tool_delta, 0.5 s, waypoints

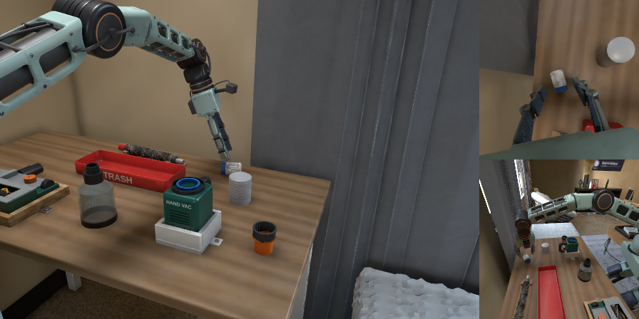R -31 367 949, 34 94 -1, -4 0 -100, 66. Base. Camera 448, 1 39 92, 100 -3 0

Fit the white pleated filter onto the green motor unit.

R503499557501500499500 B500500500
